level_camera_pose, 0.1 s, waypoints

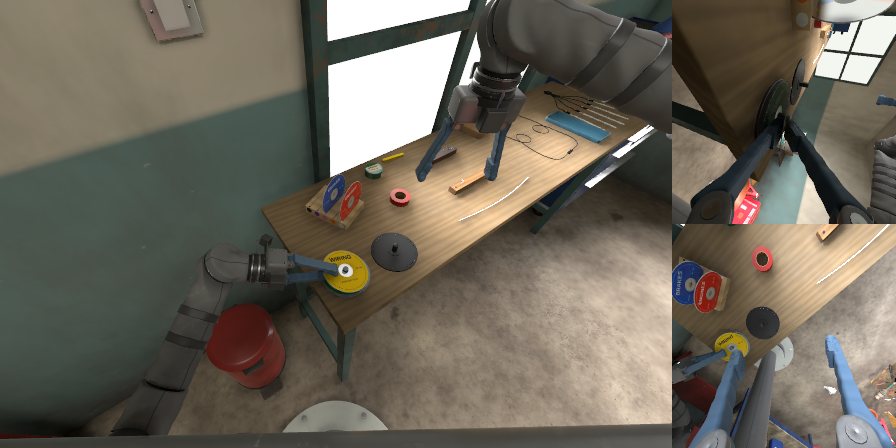R 238 356 429, 0 100 0, 100 0 2, 124. L -10 590 340, 93 34 14, 33 -94 5, 3. Camera 622, 0 77 64, 100 0 0
R559589357500600500600500502124 L497647335593534514533406505003

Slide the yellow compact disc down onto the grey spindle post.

L497648335593534514534406504010
